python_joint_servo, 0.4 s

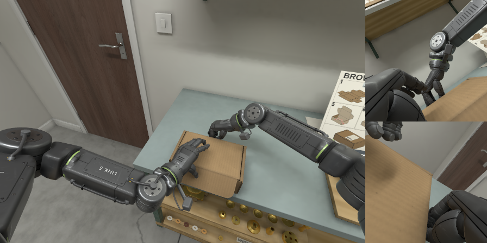R joints 70 30 -78 71 104 -52 -35, 589 -55 45, -9 15 -98, 41 91 10, 0, tips 12 40 103, 19 42 106, 4 43 105, -10 42 102, -23 44 92. L joints 74 40 -112 130 -28 -65 112, 459 -6 103, 54 -45 -71, -69 26 -68, 81, tips 18 17 101, 18 -85 106, 3 -87 105, -11 -88 102, -23 -86 87. Torso joints 672. Base. Head 7 42. Camera 137 11 549, 73 10 -67, 13 -99 0
right.servo_j([1.216, 0.527, -1.369, 1.245, 1.812, -0.903, -0.617])
right.gripper.move(0.000)
right.move_thumb(0.012, 0.040, 0.103)
right.move_index(0.019, 0.042, 0.106)
right.move_middle(0.004, 0.043, 0.105)
right.move_ring(-0.010, 0.042, 0.102)
right.move_little(-0.023, 0.044, 0.092)
left.servo_j([1.300, 0.693, -1.957, 2.274, -0.488, -1.128, 1.962])
left.gripper.move(0.081)
left.move_thumb(0.018, 0.017, 0.101)
left.move_index(0.018, -0.085, 0.106)
left.move_middle(0.003, -0.087, 0.105)
left.move_ring(-0.011, -0.088, 0.102)
left.move_little(-0.023, -0.086, 0.087)
torso.move(0.672)
base.move(0.000, 0.000, 0.000)
head.move(0.129, 0.733)

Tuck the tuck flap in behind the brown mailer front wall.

right.servo_j([1.215, 0.527, -1.370, 1.248, 1.813, -0.905, -0.617])
right.move_thumb(0.015, 0.055, 0.096)
right.move_index(0.017, 0.031, 0.101)
right.move_middle(0.004, 0.039, 0.103)
right.move_ring(-0.010, 0.043, 0.102)
right.move_little(-0.023, 0.045, 0.092)
left.servo_j([1.461, 0.658, -1.883, 2.281, -0.027, -1.111, 1.830])
left.gripper.move(0.074)
left.move_thumb(0.013, 0.005, 0.104)
left.move_index(0.017, -0.083, 0.105)
left.move_middle(0.003, -0.082, 0.105)
left.move_ring(-0.011, -0.083, 0.102)
left.move_little(-0.023, -0.082, 0.089)
